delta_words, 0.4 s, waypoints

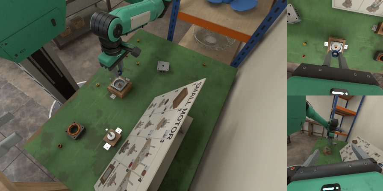R -311 339 110, 65 7 75, 71 -42 -57, 110. L -104 490 395, 2 100 0, -56 1 -83, 23. Base. Camera 617, 0 87 50, 100 0 0

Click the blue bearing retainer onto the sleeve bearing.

R right 0 tipaway 0 L left 9 down 55 away 1 ccw 2 tipleft 1 close 23 B500500500
